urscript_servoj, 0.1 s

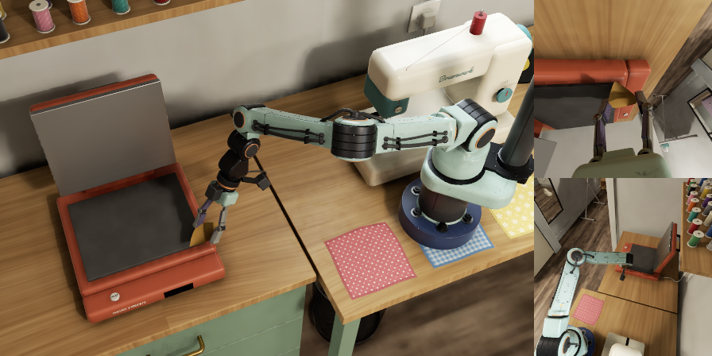R joints 33 66 -63 90 -68 -7 -7, 278 -417 95, 47 -21 -86, 42 91 1, 40. Camera 913 -33 1143, -59 -24 -77, -38 92 0
servoj([0.5751, 1.1564, -1.1038, 1.5745, -1.1866, -0.1200, -0.1253])
rq_move(145)

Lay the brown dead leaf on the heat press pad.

servoj([0.7452, 1.2228, -1.0260, 1.2242, -1.1040, -0.0468, 0.1226])
rq_move(153)
